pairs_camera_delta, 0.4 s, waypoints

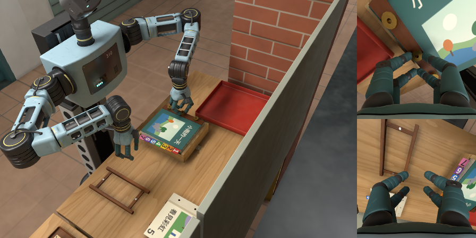R -184 121 1146, 5 70 71, 25 -70 67, 30, tips 19 -23 131, 19 23 131, -19 23 131, -19 -24 131. L 12 -45 1384, 4 70 71, -94 28 -22, 15, tips 19 17 130, 19 -15 131, -19 -5 128, -19 7 128. Base. Camera 1048, -5 -70 -71

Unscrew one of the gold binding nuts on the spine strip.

R: position x=+0 y=+1 z=+0 grip=+1 thumb thumb_x=+0 thumb_y=+0 thumb_z=+0 index index_x=+0 index_y=+0 index_z=+0 middle middle_x=+0 middle_y=+0 middle_z=+0 ring ring_x=+0 ring_y=+0 ring_z=-1 | L: position x=-11 y=+11 z=-11 rotation rx=-2.6 ry=-42.6 rz=-43.4 grip=-14 thumb thumb_x=+0 thumb_y=-9 thumb_z=-3 index index_x=+0 index_y=+15 index_z=-6 middle middle_x=+0 middle_y=+8 middle_z=-4 ring ring_x=+0 ring_y=-8 ring_z=-3 | base forward=+0 left=+0 turn_left=+0.0
